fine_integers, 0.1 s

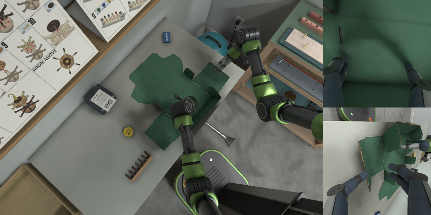R 526 -374 89, 2 67 -75, -6 74 66, 44, tips 0 -27 144, 12 33 147, -12 33 147. L 483 -94 16, 1 0 -100, 10 -99 0, 126, tips 0 74 146, 12 -74 146, -12 -74 147. Base. Camera 328 210 1159, 22 -18 -96, -66 -75 -1
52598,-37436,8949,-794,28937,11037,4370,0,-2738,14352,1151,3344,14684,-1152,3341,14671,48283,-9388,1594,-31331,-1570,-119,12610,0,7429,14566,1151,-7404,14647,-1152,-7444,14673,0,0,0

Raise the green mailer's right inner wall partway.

52925,-40178,6815,-747,28763,11622,3638,0,-2010,14270,1151,3378,14689,-1151,3376,14676,47884,-9120,-203,-31360,-1560,25,11642,0,6822,14806,1151,-6345,14994,-1151,-5485,15154,-7,41,12
